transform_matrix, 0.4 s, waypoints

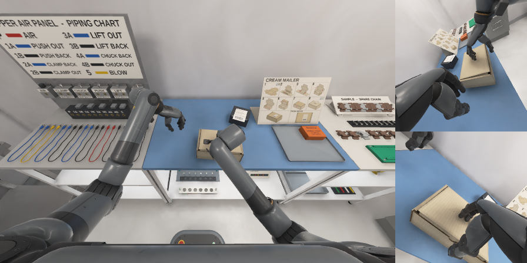R 510 -114 966, -5 -1 -100, 99 -9 -5, 70, tips 17 3 124, 27 89 125, 6 91 124, -16 89 121. L 578 107 1032, -3 -2 -100, -40 92 -1, 25, tips 17 -26 124, 25 -68 125, 6 -68 125, -14 -68 121. Base. Head 0 49. Camera 128 0 1515, 66 0 -75, 0 -100 0
right matrix: 0.093 0.995 -0.047 0.510 0.996 -0.094 -0.006 -0.114 -0.010 -0.046 -0.999 0.966; gripper: 0.070; thumb: 0.017 0.003 0.124; index: 0.027 0.089 0.125; middle: 0.006 0.091 0.124; ring: -0.016 0.089 0.121
left matrix: -0.917 -0.398 -0.027 0.578 -0.398 0.917 -0.018 0.107 0.032 -0.006 -0.999 1.032; gripper: 0.025; thumb: 0.017 -0.026 0.124; index: 0.025 -0.068 0.125; middle: 0.006 -0.068 0.125; ring: -0.014 -0.068 0.121
base: 0.000 0.000 0.000
head: -0.001 0.849

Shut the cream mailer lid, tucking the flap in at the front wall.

right matrix: 0.093 0.987 -0.133 0.509 0.996 -0.093 0.001 -0.114 -0.011 -0.132 -0.991 0.961; gripper: 0.078; thumb: 0.017 -0.002 0.124; index: 0.028 0.095 0.125; middle: 0.006 0.095 0.125; ring: -0.017 0.095 0.121
left matrix: -0.917 -0.398 -0.028 0.579 -0.398 0.917 -0.018 0.107 0.033 -0.006 -0.999 1.032; index: 0.025 -0.067 0.125
head: -0.003 0.849
